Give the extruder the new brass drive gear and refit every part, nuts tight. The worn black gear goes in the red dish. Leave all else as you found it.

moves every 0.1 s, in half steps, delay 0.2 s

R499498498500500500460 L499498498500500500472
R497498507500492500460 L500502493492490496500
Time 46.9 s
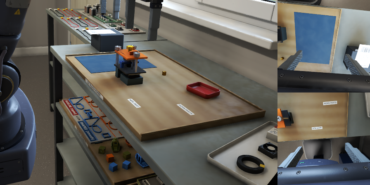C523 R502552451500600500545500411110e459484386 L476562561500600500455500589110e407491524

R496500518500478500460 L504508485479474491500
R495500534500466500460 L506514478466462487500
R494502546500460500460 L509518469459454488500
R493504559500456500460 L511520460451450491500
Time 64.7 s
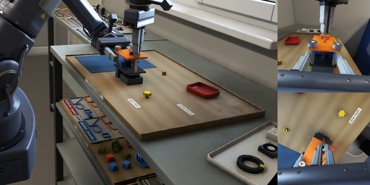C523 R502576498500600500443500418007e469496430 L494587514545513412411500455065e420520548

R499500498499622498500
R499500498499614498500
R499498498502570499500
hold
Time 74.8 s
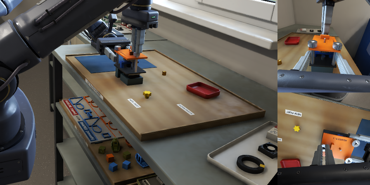C523 R502577498500600500425500566007e494515420 L494587514545513412411500455065e420520548

hold
R499508498498550501500
R499496498498600501500
R499494498500620500500
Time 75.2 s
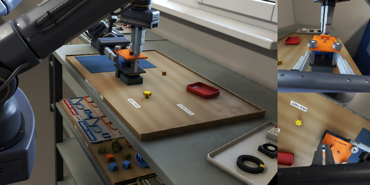C523 R502577498500600500417500555006e495515420 L494587514545513412411500455065e420520548

R498494497502622499500e486478501
R498498497502622499500
R499498498500622500500
R499498498500622500500
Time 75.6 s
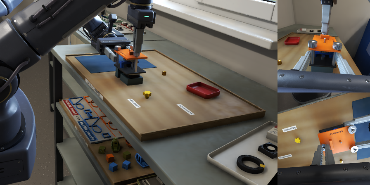C523 R502576498500600500482500598007e491511420 L494587514545513412411500455065e420520548

R499498498500622500500
R500498497500624500500
R499500498500622500500e481488508
R499500498500622500500
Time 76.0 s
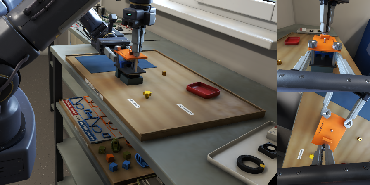C523 R502576498500600500573500568007e485505422 L494587514545513412411500455065e420520548

R500500497500622500500
R499498498500622500500
R499500498500622500500
R499500498500620500500
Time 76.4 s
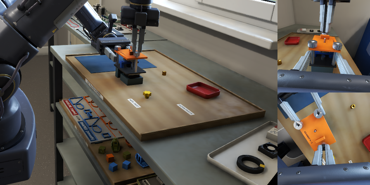C523 R503576498500600500599500484007e480502424 L494587514545513412411500455065e420520548

R499498498500622500500e483490510
R498498497500620500500
R499500496500620500500
R500500497500622500500
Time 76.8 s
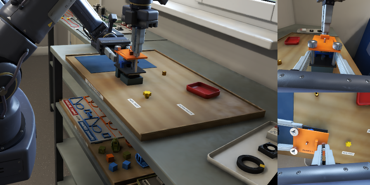C523 R502576498500600500558500419007e477500425 L494587514545513412411500455065e420520548

R499500498500622500500
R499498498500620500500
R499498498500622500500
R499500498500622500500
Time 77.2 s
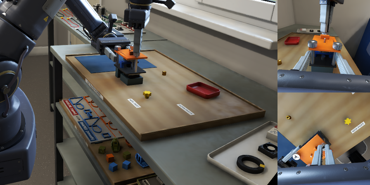C523 R502576498500600500463500407007e470497429 L494587514545513412411500455065e420520548

R499500498500620500500
R499500498500620500500
R500498497502612499500e481498511
R499498496499570498500
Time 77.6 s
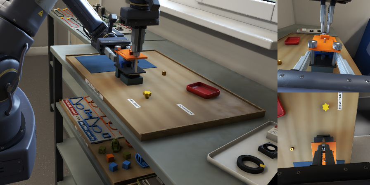C523 R502576498499600500404499472007e464495433 L494587514545513412411500455065e420520548

R499498496500526500500
hold
hold
R499512498
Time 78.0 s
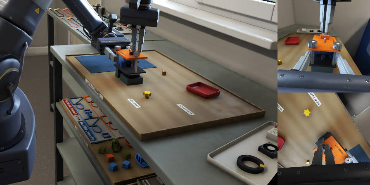C523 R502576498500600500401500515007e463495433 L494587514545513412411500455065e420520548

R499524498500490500500
R499522498500452500500
R499522498500410500500
R499522498498388501500
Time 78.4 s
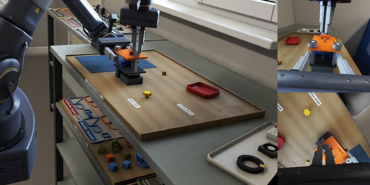C523 R502577498500600501401500512007e463495433 L494587514545513412411500455065e420520548

R498522497498382501500
R498522497500380500500
R498522497500382500500
R498522497498382501500
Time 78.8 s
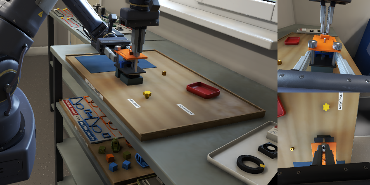C523 R503577498500600500419500442007e468496431 L494587514545513412411500455065e420520548

R498522497498384501500
R498522497500384500500e535516487
R498522497500382500500
R498522497498380501500
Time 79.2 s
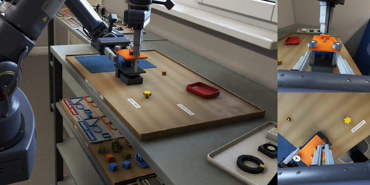C523 R502576498500600500500500400007e474498427 L494587514545513412411500455065e420520548

R498522497498380501500
R498522497498382501500
R498522497500380500500
R499522496500384500500
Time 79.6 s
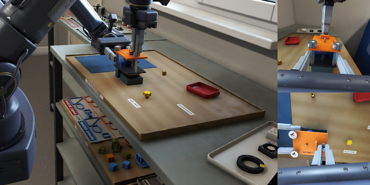C523 R502576498500600500569500427007e478500425 L494587514545513412411500455065e420520548

R499522496498382501500
R499522496498380501500e533528494
R500522497500382500500e533528494
R500522497500380500500e528526494
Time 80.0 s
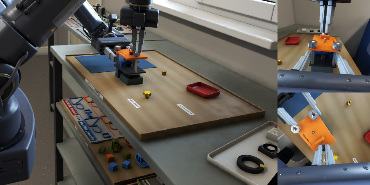C523 R502576498500600500599500515007e484504422 L494587514545513412411500455065e420520548

R500522497500382500500e526526496
R500522497500380500500e526528496
R499522498500384500500e525528497
R499522498500382500500e525528497
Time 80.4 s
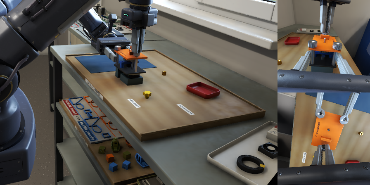C523 R502576498500600500553500585007e489509421 L494587514545513412411500455065e420520548

R499522498500382500500e525528497
R499522498500382500500
R499522498500390500500
R499522498500430500500
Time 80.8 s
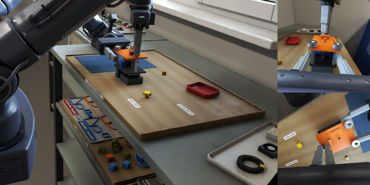C523 R502576498500600500480500598007e492512420 L494587514545513412411500455065e420520548

R499522496498472501500
hold
hold
R500508497
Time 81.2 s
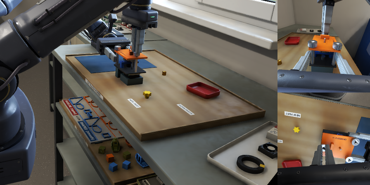C523 R502576498500600500434500575007e494514420 L494587514545513412411500455065e420520548

R500494497500508500519
R499492496500546500500
R498492497500586500500
R497496500500606500500e486484505
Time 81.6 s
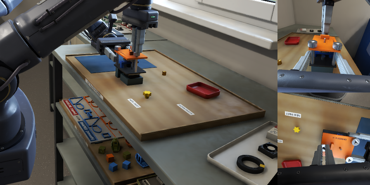C523 R503576498500600500435500576007e494514420 L494587514545513412411500455065e420520548

R499498498500610500500
R500500497500614500500
R499498498500614500500
R499500498500610500500
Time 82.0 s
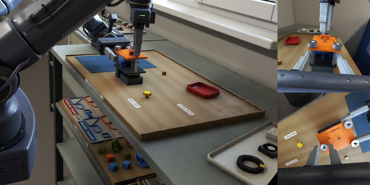C523 R502575498500600500500500600026e491510420 L494587514545513412411500455065e420520548

R499498498500610500500e485488506
R498500497500610500500
R499500498500604500500
R499498498500566500500
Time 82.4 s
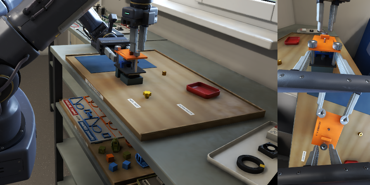C523 R502575498500600500581500559026e486505422 L494587514545513412411500455065e420520548

R499498498500524500500
hold
hold
R500510497
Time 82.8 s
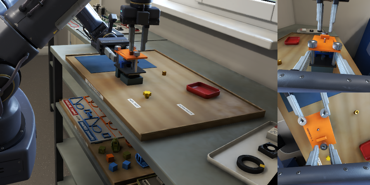C523 R502575498500600500597500523026e484504422 L494587514545513412411500455065e420520548

R500518497
R499514498
R499506498
hold
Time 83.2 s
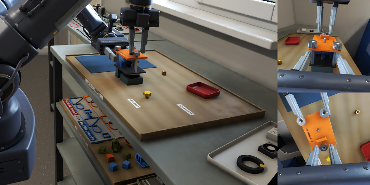C523 R502578498500600500597501523026e484505423 L494587514545513412411500455065e420520548

hold
R500498497500500500474
hold
hold
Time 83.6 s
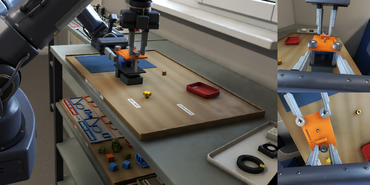C523 R502578498500600500597500523026e484505423 L494587514545513412411500455065e420520548

hold
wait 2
R499500498502450499500
R499498498502408499500
R499496498500430500500
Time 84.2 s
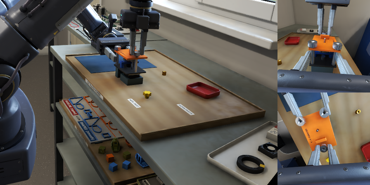C523 R503578498500600500597500523019e484505423 L494587514545513412411500455065e420520548

R499494498500474500500
R498494497
hold
hold
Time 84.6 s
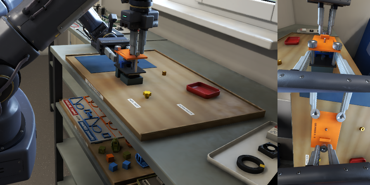C523 R503578498500600500577500564019e486506422 L494587514545513412411500455065e420520548

hold
R499484498
R498472494500502500500
R491478470500506500500
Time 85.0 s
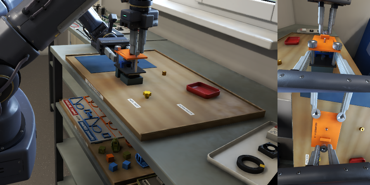C523 R502577497500600500577500564019e486506421 L494587514545513412411500455065e420520548

R485496442500512500500e499476447
R481528420500516500500e500476431
R478560412500516500500e499480434
R480586425500514500500
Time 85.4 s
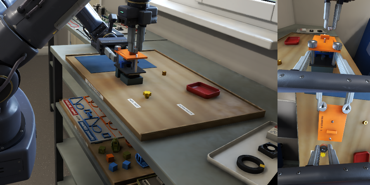C523 R500576487500600500582500557019e485501411 L494587514545513412411500455065e420520548

R487596448500514500500
R492588469498516501500
R497568485500514500500
R498544494500508500500
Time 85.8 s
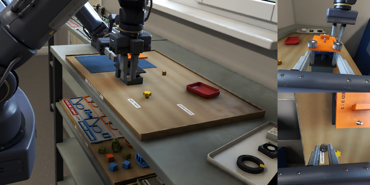C523 R497593476500600500587500549019e486500405 L494587514545513412411500455065e420520548

R499524498
hold
hold
R499498498
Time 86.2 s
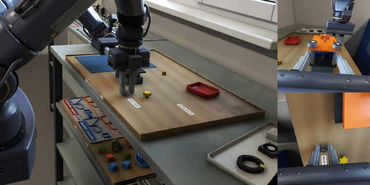C523 R497602475500600500590500545019e488503408 L494587514545513412411500455065e420520548

hold
R499500498500500500510
R499500498500500500508
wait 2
R500496497
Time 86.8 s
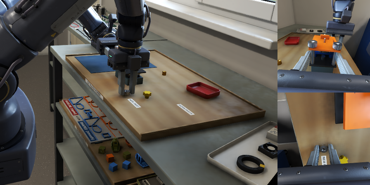C523 R497602475500600500589500545029e488503408 L494587514545513412411500455065e420520548

R500482497
R499466498502508499500
R498456501502546499500
R500448503500588500500
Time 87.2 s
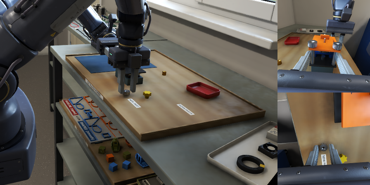C523 R497600475500600500590500544027e488503407 L494587514545513412411500455065e420520548

R496442508500608500500
R495436514500614500500
R492436523500614500500e468480513
R491438531500614500500
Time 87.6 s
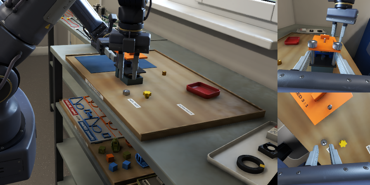C523 R496587476500600500596500473027e479495407 L494587514545513412411500455065e420520548

R489448540500612500500
R486454549500612500500
R484464556500612500500
R483472562500614500500
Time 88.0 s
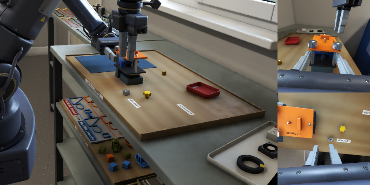C523 R495576484500600500553500415027e474492411 L494587514545513412411500455065e420520548

R483484562500612500500
R482492565502612499500
R482498560502612499500
R484502556502614499500
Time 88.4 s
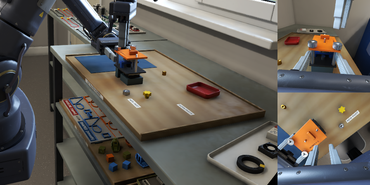C523 R491571497500600499474499404027e468493424 L494587514545513412411500455065e420520548

R488508545500610500500
R488510538500612500500e480518544
R492512526502612499500
R495512516502606499500
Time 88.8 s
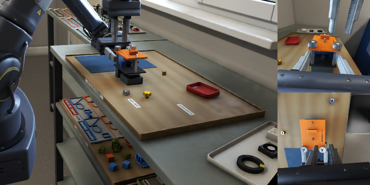C523 R488572509500600499411499455027e461496437 L494587514545513412411500455065e420520548

R497506507502566499500
hold
hold
hold
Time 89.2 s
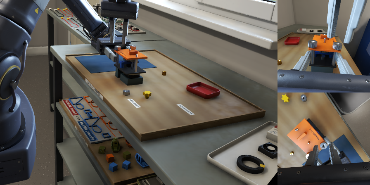C523 R487574513500600500401500514027e457498442 L494587514545513412411500455065e420520548

R500508497
R500518497
R499522496
R499516496
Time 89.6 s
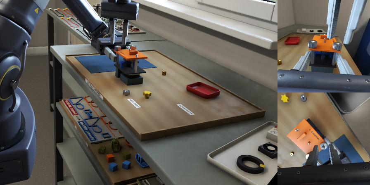C523 R487576512500600500401500514027e457498442 L494587514545513412411500455065e420520548

R500510497
hold
R499500498
R499500498500500500473
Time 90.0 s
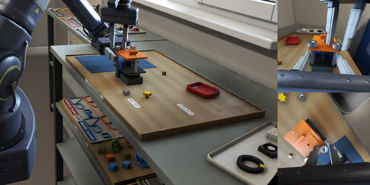C523 R487579512500600500401500514027e457498443 L494587514545513412411500455065e420520548

hold
R498498497
hold
R500498497
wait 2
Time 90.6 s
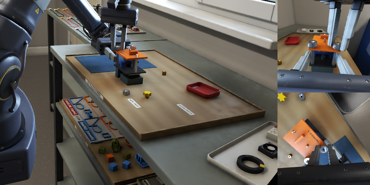C523 R487579512500600500401500514019e457499443 L494587514545513412411500455065e420520548

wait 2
R500498497500452500500
R500498497500402500500
R500498497500380500500
R500498497500380500500
R500498497500380500500
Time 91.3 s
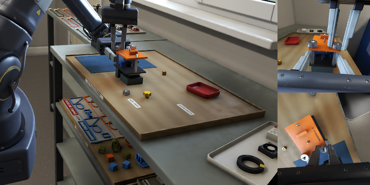C523 R487579512500600500402500479019e460499442 L494587514545513412411500455065e420520548

R500498497500378500500
R500498497500378500500e536514489
R500498497500378500500
R500498497500380500500
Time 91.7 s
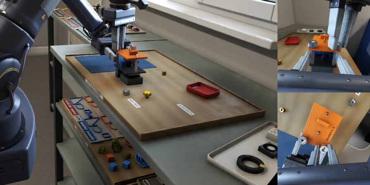C523 R487579512500600500455500410019e465500439 L494587514545513412411500455065e420520548

R500498497500378500500
R500498497498380501500
R500498497498380501500
R500498497500380500500
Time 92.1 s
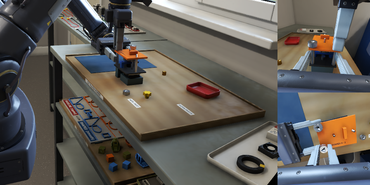C523 R487579512500600500543500410019e472503437 L494587514545513412411500455065e420520548

R500498497500380500500
R500498497500380500500
R500498497500380500500e528520494
R499498498500376500500
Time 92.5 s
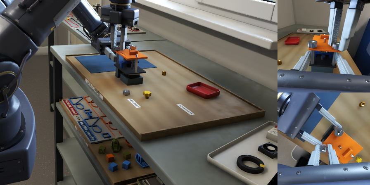C523 R487579512500600500597500477019e477506436 L494587514545513412411500455065e420520548

R499498498500376500500
R499498498500378500500
R499498498501378502500
R499498498501378502500e523524498
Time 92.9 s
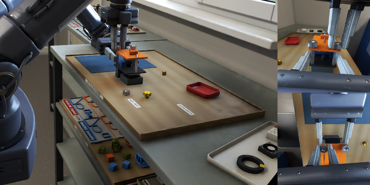C523 R487579512500600500579500561019e482509435 L494587514545513412411500455065e420520548

R499498498500380500500
R499498498500380500500
R499498498500378500500
R499498498500380500500e518524497
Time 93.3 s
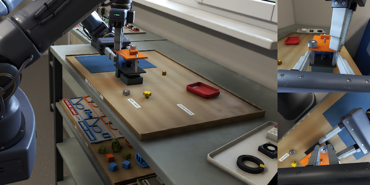C523 R487579512500600500489500599019e487515434 L494587514545513412411500455065e420520548

R500498497500386500510
R500498497500428500507
hold
hold
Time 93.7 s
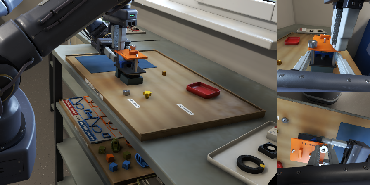C523 R487579512500600500424500565019e489518434 L494587514545513412411500455065e420520548

hold
hold
hold
hold
